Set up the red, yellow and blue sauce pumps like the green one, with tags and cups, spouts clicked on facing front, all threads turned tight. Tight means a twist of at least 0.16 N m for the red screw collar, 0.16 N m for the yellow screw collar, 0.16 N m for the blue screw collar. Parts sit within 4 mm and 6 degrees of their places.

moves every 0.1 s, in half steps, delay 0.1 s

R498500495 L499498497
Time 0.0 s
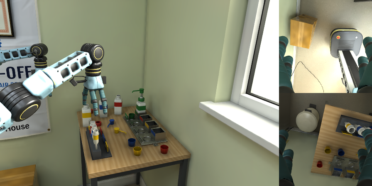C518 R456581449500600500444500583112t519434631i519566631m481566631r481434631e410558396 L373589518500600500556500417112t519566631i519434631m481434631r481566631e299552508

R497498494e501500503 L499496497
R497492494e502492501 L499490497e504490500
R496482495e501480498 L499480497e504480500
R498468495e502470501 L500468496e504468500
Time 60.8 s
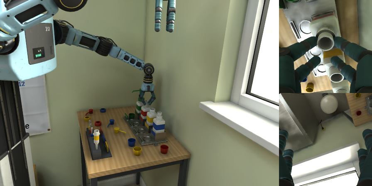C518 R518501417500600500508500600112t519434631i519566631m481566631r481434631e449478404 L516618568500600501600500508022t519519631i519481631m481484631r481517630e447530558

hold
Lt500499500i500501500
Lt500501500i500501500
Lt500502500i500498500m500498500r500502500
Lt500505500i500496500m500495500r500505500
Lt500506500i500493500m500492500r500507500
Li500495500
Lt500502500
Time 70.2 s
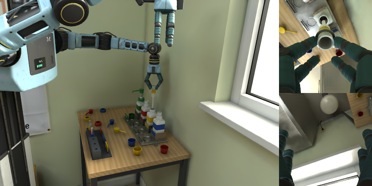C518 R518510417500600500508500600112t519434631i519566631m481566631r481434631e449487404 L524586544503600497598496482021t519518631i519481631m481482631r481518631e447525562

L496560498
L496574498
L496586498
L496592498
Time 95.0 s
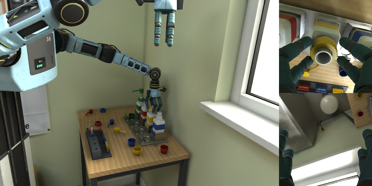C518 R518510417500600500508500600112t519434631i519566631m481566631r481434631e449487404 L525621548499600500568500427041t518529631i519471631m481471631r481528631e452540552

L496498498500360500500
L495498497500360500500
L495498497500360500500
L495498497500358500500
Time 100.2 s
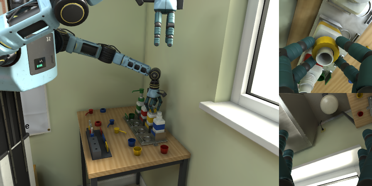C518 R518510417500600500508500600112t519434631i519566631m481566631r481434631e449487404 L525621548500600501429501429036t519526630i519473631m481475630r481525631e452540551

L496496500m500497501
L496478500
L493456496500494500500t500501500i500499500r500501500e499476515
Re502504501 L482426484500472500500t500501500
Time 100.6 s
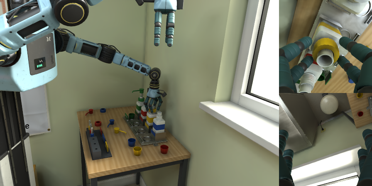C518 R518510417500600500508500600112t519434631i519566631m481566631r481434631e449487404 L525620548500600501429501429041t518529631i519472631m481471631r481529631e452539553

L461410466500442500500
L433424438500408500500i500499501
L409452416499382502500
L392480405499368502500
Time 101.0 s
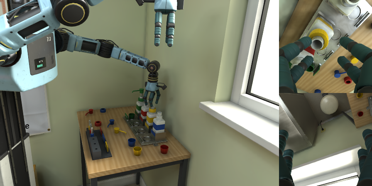C518 R518510417500600500508500600112t519434631i519566631m481566631r481434631e449487404 L519608542500600501456501410043t518529631i519470631m481471631r481529631e445532562

L389496406497362501500
L390504422497362501500
L394510444497362501500
L399516472499360502500
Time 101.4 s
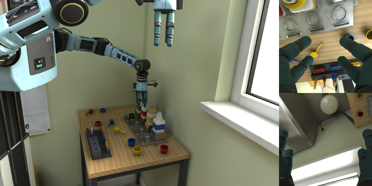C518 R518510417500600500508500600112t519434631i519566631m481566631r481434631e449487404 L501607528500600500531500405043t518529631i519470631m481471631r481529631e438532569

L404520497499360502500
L410526525499360502500
L415530550499362502500
L422536579499362502500
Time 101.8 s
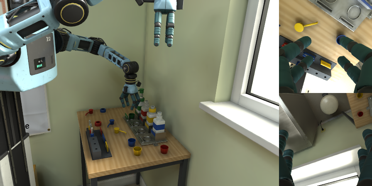C518 R518510417500600500508500600112t519434631i519566631m481566631r481434631e449487404 L486610528500600500589500455043t518529631i519470631m481471631r481529631e428531575

L427540600499362502500
L431542615500362500500
L430542621502362501500
L430542624502362501500
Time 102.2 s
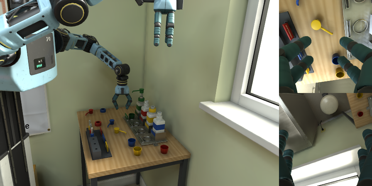C518 R518510417500600500508500600112t519434631i519566631m481566631r481434631e449487404 L475617544501600499595500531043t518529631i519470631m481471631r481529631e414527580

L432542625502362501500
L432544625500364500500
L432544625500364500500
L432542625500364500500e464488504
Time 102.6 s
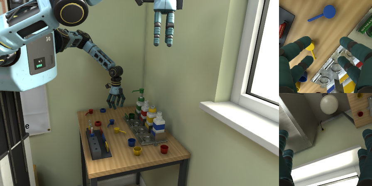C518 R518510417500600500508500600112t519434631i519566631m481566631r481434631e449487404 L464625565501600499546500589043t518529631i519470631m481471631r481529631e405522582

Re501502503 L432542625502362501500
L433542623502362501500
L432542625502362501500
L432542625502364501500
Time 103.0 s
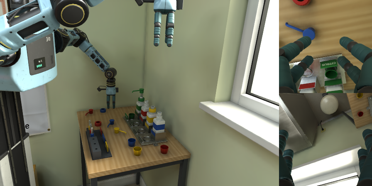C518 R518510417500600500508500600112t519434631i519566631m481566631r481434631e449488404 L453632586500600499470501595043t518529631i519470631m481471631r481529631e401521582

L432542625502364501500
L432542625502364501500
L433542623502366501500
L442536610503382499500
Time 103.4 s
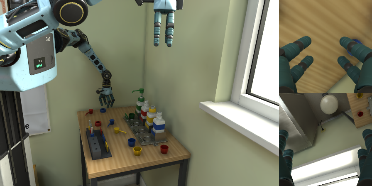C518 R518510417500600500508500600112t519434631i519566631m481566631r481434631e449487404 L442640606500600499411500546043t518529631i519470631m481471631r481529631e404524582

L453528590503402499500
L470516557503438499500
L483508527503468499500
L495502506
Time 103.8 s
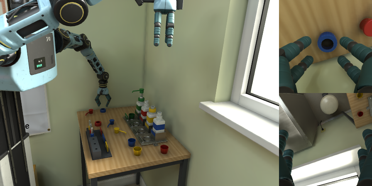C518 R518510417500600500508500600112t519434631i519566631m481566631r481434631e449487404 L435644621500600500400500496043t518529631i519470631m481471631r481529631e408529581

hold
hold
hold
hold
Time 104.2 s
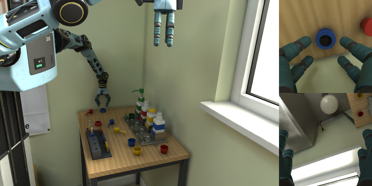C518 R518510417500600500508500600112t519434631i519566631m481566631r481434631e449487404 L435645621500600500400500494043t518529631i519470631m481471631r481529631e408529581

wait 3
L498522495
L498544495
L498560495
L497558496t500495500i500506500m500505500r500496501
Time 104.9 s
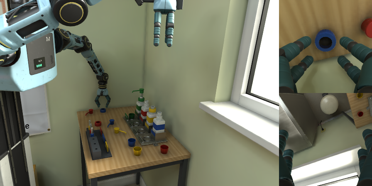C518 R518510417500600500508500600112t519434631i519566631m481566631r481434631e449487404 L435649621500600500400500494043t518529631i519470631m481471631r481529631e411535580

L497542496500500500500
L497524496t500495500m500506500r500495500
Lt500495500i500506500m500506500r500495500
Lt500499500i500502500m500502500r500498500
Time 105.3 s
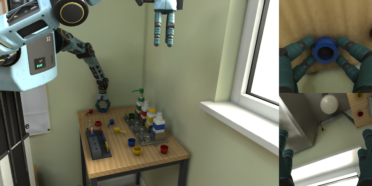C518 R518510417500600500508500600112t519434631i519566631m481566631r481434631e449487404 L435656621500600500400500494033t518524631i519475631m481476631r481525631e414541578

Lt500496499i500508498m500507498r500492498
Lt500491497i500514495m500514495r500486495
Lt500490497i500515495m500514495r500485495
Lt500492498i500512496r500487496
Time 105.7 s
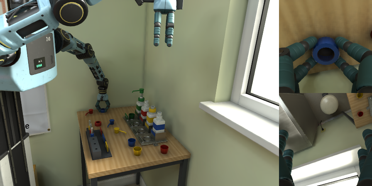C518 R518510417500600500508500600112t519434631i519566631m481566631r481434631e449487404 L435656621500600500400500494023t519520630i519481630m481480630r481521630e414541577

hold
hold
L498490499
L501478494i500512496m500512496
L518452478500506500500
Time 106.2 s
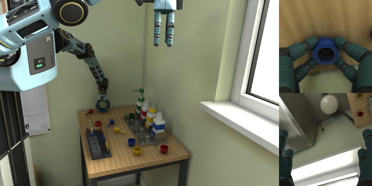C518 R518510417500600500508500600112t519434631i519566631m481566631r481434631e449487404 L435655620500600500400500494022t519520630i519481630m481481630r481520630e413540578

L538430457500514500500t500492498i500513496m500513496r500487496
L567424429498522499500r500486496
L589428409498528499500t500491497i500515495m500515495r500484495
L602434396500532500500t500490497i500517494m500517494r500482494
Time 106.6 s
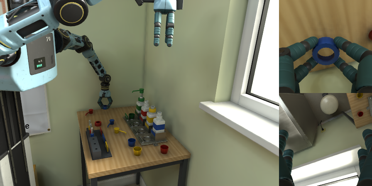C518 R518510417500600500508500600112t519434631i519566631m481566631r481434631e449487404 L444645611500600500400500503022t519520630i519481630m481481630r481520630e409528581

L608438394501532498500t500490496i500517493
L608438394501534498500
L609440392500534500500i500516494m500516494r500483494
L609440392500534500500
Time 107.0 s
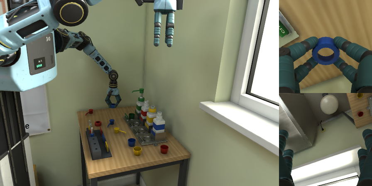C518 R518511417500600500508500600112t519434631i519566631m481566631r481434631e449487404 L462635594500600500402500522021t519519630i519482630m481481630r481520630e408526582

L607440391500532500500
L606440393500532500500e557506490
L607440391500532500500
L609438392500532500500
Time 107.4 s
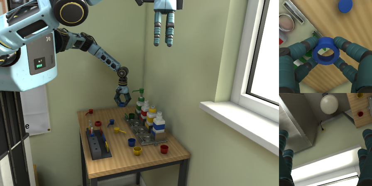C518 R518510417500600500508500600112t519434631i519566631m481566631r481434631e449488404 L480625577500600500408500540021t519519630i519482630m481481630r481520630e416527580

L607438391500532500500
L607440391498532499500
L604440392498532499500
L605440390498532499500
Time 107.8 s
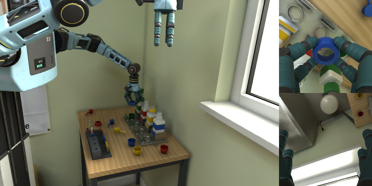C518 R518510417500600500508500600112t519434631i519566631m481566631r481434631e449488404 L498616559500600500417500556021t519519630i519482630m481481630r481520630e430528574

L604440392501532498500i500517493m500517493
L605440390501532498500
L607440391501532498500
L607440391500532500500
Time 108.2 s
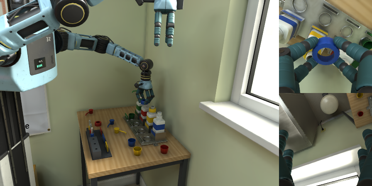C518 R518510417500600500508500600112t519434631i519566631m481566631r481434631e449488404 L516606542500600500428500570021t519519630i519482630m481481630r481520630e445528563

L603446394500532500500
L583470410501528498500
L560498432499522497500
L532512460
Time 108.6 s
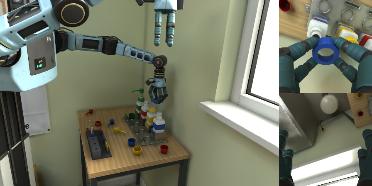C518 R518510417500600500508500600112t519434631i519566631m481566631r481434631e449488404 L531600527499600500441499581021t519519630i519482630m481481630r481520630e458528546

L514510482499506497500
hold
Li501517493m501517494r501482493
hold
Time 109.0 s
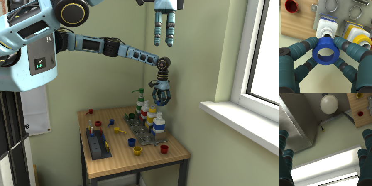C518 R518510417500600500508500600112t519434631i519566631m481566631r481434631e449488404 L533602525500600500443500582021t519519630i519482630m481481630r481520630e460530542

hold
hold
L496522500
L493546501
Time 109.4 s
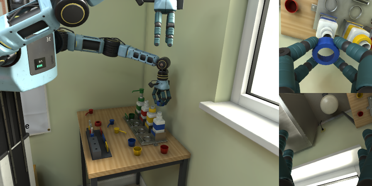C518 R518510417500600500508500600112t519434631i519566631m481566631r481434631e449488404 L533602525500600500443500582021t519519630i519482630m481481630r481520630e460530542

L493564501503500499500
L494566499
L496558500
L496546498
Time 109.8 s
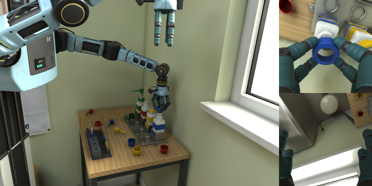C518 R518510417500600500508500600112t519434631i519566631m481566631r481434631e449488404 L533613525500600501443500582021t519519630i519482630m481481630r481520630e460535539

L496528498t499491497i501517493m501517493r501482493
L495512497i501517493m501517493r501482493
Li501517493m501517493r501482493
Li501517493m501517493r501482493
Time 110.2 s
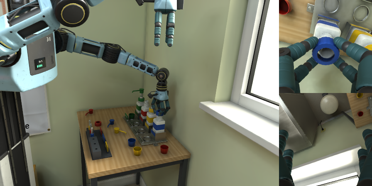C518 R518510417500600500508500600112t519434631i519566631m481566631r481434631e449488404 L533617525500600501443500582021t519519630i519482630m481481630r481520630e461537537

Li501517493m501517493r501482493
Li501517493m501517493r501482493
L496498498i501517493m501517493r501482493
Li501517493m501517493r501482493
Li501517493m501517493r501482493
L496500500i501517493m501517493r501482493
L496504500i501516493m501517493r501482493
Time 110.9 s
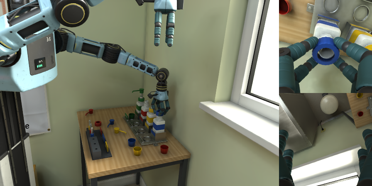C518 R518510417500600500508500600112t519434631i519566631m481566631r481434631e449488404 L533617525500600501443500582021t519519630i519482630m481481630r481520630e461537537

L494508499i501516493m501517493r501482493
L495512497i501516494m501517494r501482493
L495514497i501516494m501517494r501482493
Li501516494m501517493r501482493
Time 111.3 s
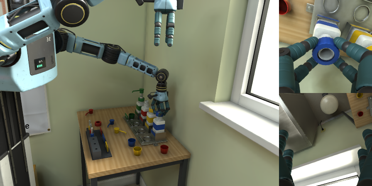C518 R518510417500600500508500600112t519434631i519566631m481566631r481434631e449488404 L533619525500600501443500582021t519519630i519482630m481481630r481520630e461538536

Li501516494m501517493r501482493
Li501517494m501517493r501482493
Li501516494m501517494r501482493
Li501516494m501517494r501482493
Li501517494m501517494r501482493
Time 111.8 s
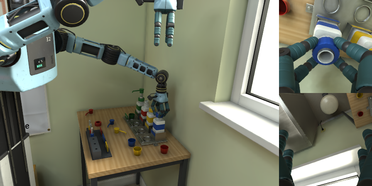C518 R518510417500600500508500600112t519434631i519566631m481566631r481434631e449488404 L533620525500600501443500582021t519519630i519482630m481481630r481520630e461539536

Li501517494m501517493r501482493
L496500498500508500500i501517494m501517493r501482493
L496500498500544500500i501516494m501517493r501482493
L496500498500588500500i501516494m501517494r501482493
L496500498500622500500i501516494m501516494r501482493
L496500498500638500500i501517494m501516494r501482493
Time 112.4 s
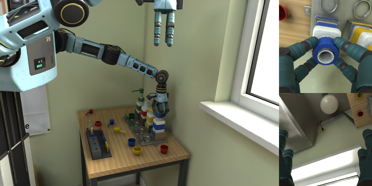C518 R518510417500600500508500600112t519434631i519566631m481566631r481434631e449488404 L533620525500600500468500595021t519519630i519482630m481482630r481520630e461539535

L496500498500642500500i502517494m501517494r501482493
L496500498500644500500i502517494m502517494r502482493
L496500498500644500500i502517494m502517494r502482493
L496500498500644500500i502517493m502517493r502482493
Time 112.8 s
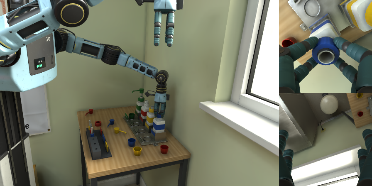C518 R518510417500600500508500600112t519434631i519566631m481566631r481434631e449488404 L533620525500600500545500589021t519519630i519482630m481481630r481520630e461539535

L496500498500644500500i502517493m502517493r502482493
L496500498500644500500i502517493m502517493r502482493
L496500498501644498500i502517494m502517493r502482493
L496500498501644498500i502516494m502517493r502482493
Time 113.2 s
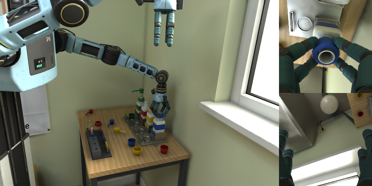C518 R518510417500600500508500600112t519434631i519566631m481566631r481434631e449488404 L533620525500600499596500530021t519519630i519482630m481482630r481520630e461539535

L496500498500644500500i502516494m502517494r502482493
L496500498500644500500i502516494m502517494r502482493
L496500498500642500500i502516494m502517494r502482493
L496500498500642500500i502516494m502517493r502482493
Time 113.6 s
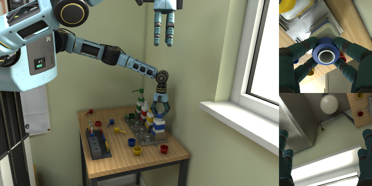C518 R518510417500600500508500600112t519434631i519566631m481566631r481434631e449488404 L533620525500600500588500452021t519519630i519482630m481481630r481520630e461540535

L496500498500644500500i502516494m502517493r502482493
L496500498500644500500i502516494m502517493r502482493
L496500498500644500500i502516494m502517494r502482493
L495500497500644500500i502516494m502517494r502482493
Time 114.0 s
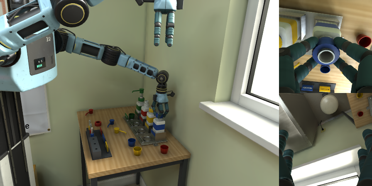C518 R518510417500600500508500600112t519434631i519566631m481566631r481434631e449488404 L533620525499600500526500403021t519519630i519482630m481482630r481520630e461540534

L495500497498644499500i502516494m502517494r502482493
L495500497498644499500i502516494m502517493r502482493
L496500498500644500500i502516494m502517493r502482493
L496500498500644500500i502516494m502517493r502482493
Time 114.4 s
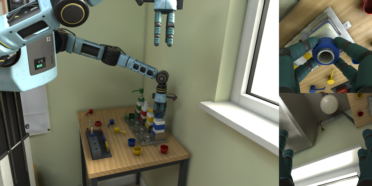C518 R518510417500600500508500600112t519434631i519566631m481566631r481434631e449488404 L533621525500600500448500414021t519519630i519482630m481481630r481520630e461540534

L495500497500642500500i502516494m502517494r502482493
L495500497500634500500i502516494m502517494r502482493
L495500497500598500500i502516494m502517494r502482493
Li502516494m502517493r502482493
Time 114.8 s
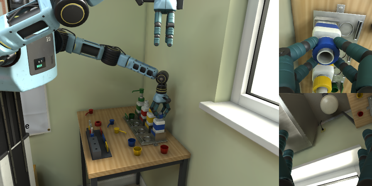C518 R518510417500600500508500600112t519434631i519566631m481566631r481434631e449488404 L533621525500600500403500476021t519519630i519482630m481481630r481520630e461540535

Li502516494m502517493r502482493
Li502516494m502517493r502482493
Li502516494m502517494r502482493
L496498498500500500500i502516494m502517494r502482493
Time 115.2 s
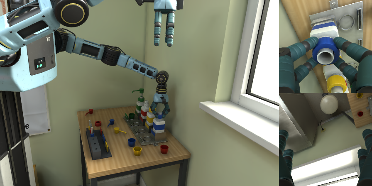C518 R518510417500600500508500600112t519434631i519566631m481566631r481434631e449488404 L533621525500600500400500491021t519519630i519482630m481482630r481520630e461540535

Li502516494m502517494r502482493
Li502516494m502517493r502482493
Li502516494m502517493r502482493
Lt500495499i501508497m501509497r501491497
Lt500499500i500499500m500500501r500499500
Lt500502500i500498500m500498500r500502500
Lt500504500i500496500m500496500r500504500
Lt500507500i500493500m500492500r500507500
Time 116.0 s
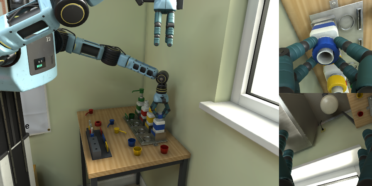C518 R518510417500600500508500600112t519434631i519566631m481566631r481434631e449488404 L533621525500600500400500491025t519521630i519480630m481480631r481522631e461540534

Lt500508500i500491500m500491500r500507500
Lt500505500i500494500
Lt500502501i500497501m500497501
L494496499500476500500m500500501r500501501
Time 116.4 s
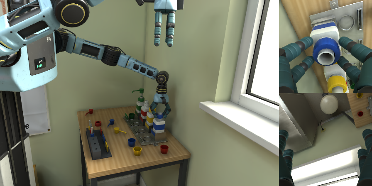C518 R518510417500600500508500600112t519434631i519566631m481566631r481434631e449488404 L533621525500600500400500491040t519529630i519472630m481471631r481528631e461540534

L494498499500432500500
L494498499500390500500
L495498497500366500500
L496496498500360500500
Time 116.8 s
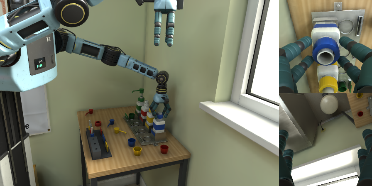C518 R518510417500600500508500600112t519434631i519566631m481566631r481434631e449488404 L533621525499600500411500454041t519529631i519471631m481472632r481529631e461540534

L496496498500358500500
L494498499501356498500
L494498499501356498500
L494498499501356498500
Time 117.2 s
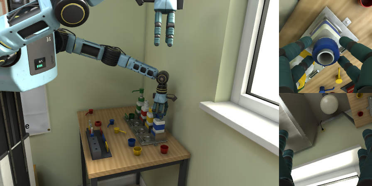C518 R518510417500600500508500600112t519434631i519566631m481566631r481434631e449488404 L533621525499600500471500404041t519529631i519471631m481472632r481529631e461540534

L496496498500356500500e506494489
Re500500496 L496496498500356500500
L496496498500356500500
L496496498500356500500
